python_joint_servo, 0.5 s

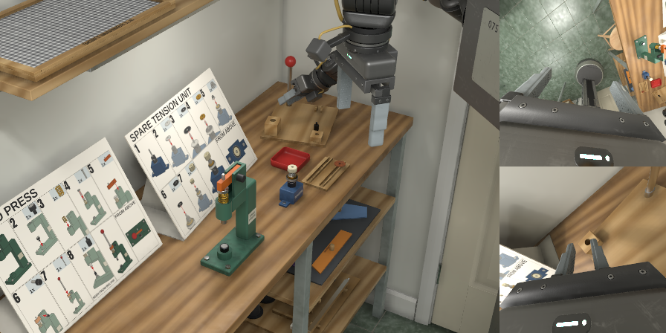R joints 35 89 -103 101 21 -41 -35, 341 -707 123, 56 -49 -67, -82 -44 -36, 30. L joints 141 8 -144 63 -84 63 122, 576 262 618, 0 0 -100, 0 -100 0, 110. Torso joints 931. Camera 1035 1192 1189, -25 -80 -54, -96 29 0
right.servo_j([0.610, 1.557, -1.795, 1.769, 0.360, -0.716, -0.615])
right.gripper.move(0.030)
left.servo_j([2.468, 0.146, -2.516, 1.108, -1.466, 1.093, 2.135])
left.gripper.move(0.110)
torso.move(0.931)

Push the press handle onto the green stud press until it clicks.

right.servo_j([0.681, 1.415, -1.882, 1.488, -0.019, -1.081, -0.350])
left.servo_j([2.466, 0.144, -2.518, 1.105, -1.467, 1.095, 2.132])
